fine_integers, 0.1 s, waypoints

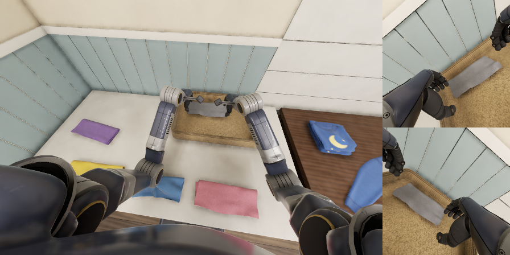R 598 -111 158, 17 7 -98, 98 7 17, 50, tips 15 14 125, 21 80 125, 4 79 126, -13 80 122, -28 82 109. L 602 92 159, 16 -9 -98, -98 7 -17, 50, tips 15 -14 124, 21 -79 125, 4 -79 125, -13 -80 122, -27 -82 109. Base. Head 8 55. Camera 106 10 662, 57 8 -82, 14 -99 0
59785,-11100,15805,20793,22386,2518,5039,1521,1414,12462,2089,7963,12531,370,7943,12558,-1261,7985,12170,-2761,8156,10897,60221,9212,15879,-20807,22528,-2692,4995,1477,-1444,12436,2125,-7939,12491,385,-7938,12547,-1264,-7984,12172,-2700,-8176,10885,0,0,0,1387,9582

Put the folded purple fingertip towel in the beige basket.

56925,-11109,17611,20878,22434,2381,5057,1527,1420,12463,2044,8026,12481,372,7861,12512,-1269,8021,12156,-2752,8161,10894,57336,9273,17720,-20911,22617,-2405,5032,1483,-1403,12360,2122,-8034,12541,390,-7982,12508,-1227,-8033,12142,-2701,-8179,10883,3,28,1,1399,9431
